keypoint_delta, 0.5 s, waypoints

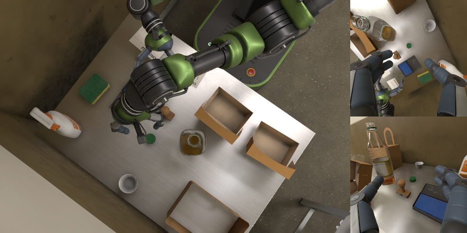R -65 1114 273, -8 5 -100, -100 0 8, 102, tips 0 -60 145, 12 59 146, -12 59 146. L -94 933 96, 9 97 -21, -96 3 -28, 62, tips 0 40 146, 12 -39 146, -12 -39 146. Camera 1258, 0 99 13, 100 0 0

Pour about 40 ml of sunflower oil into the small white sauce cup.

R499499500497502501506500499t500500501i500500501m500500501 L499557500496500498505499499t500500499i500500500m500500500
